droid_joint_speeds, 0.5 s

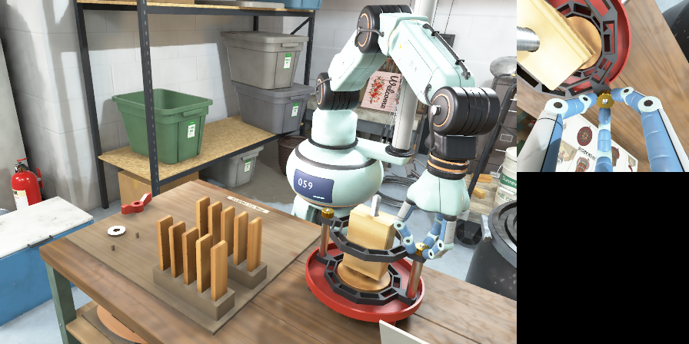R joints -42 49 61 -4 68 -64, 482 431 168, 0 -3 -100, -30 95 -3, 19, tips 0 -18 147, 22 8 148, -7 7 144. Torso joints 320. Base. Camera 1121 528 549, -74 -54 -39, -60 80 4

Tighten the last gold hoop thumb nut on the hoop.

[0.00, 0.01, -0.02, -0.01, 0.00, 1.74, 1.00, 0.000, 0.002, -0.002, 0.006, -0.008, 0.000, 0.008, 0.000, -0.007, 0.000, 0.000, -0.001, -0.001]
